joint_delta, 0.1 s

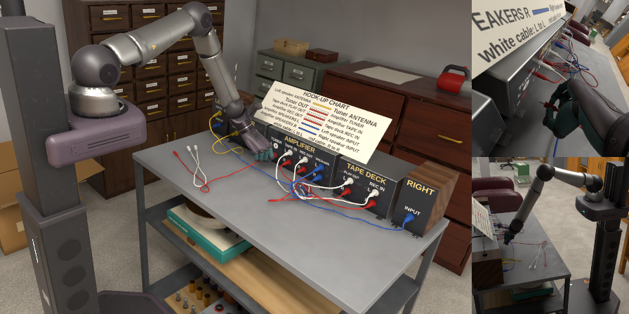R joints -6 74 -4 77 115 -38 -24, 635 -90 29, 26 0 -97, 0 -100 0, 0, tips 18 35 106, 19 56 108, 7 45 63, -10 43 56, -22 42 51. Torso joints 820. Base. Camera -349 -902 697, 64 62 -46, 72 -69 6

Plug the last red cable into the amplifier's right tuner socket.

R504508505484503494490499t501507497i501494497m500500500r500500500l500500500 B500500500
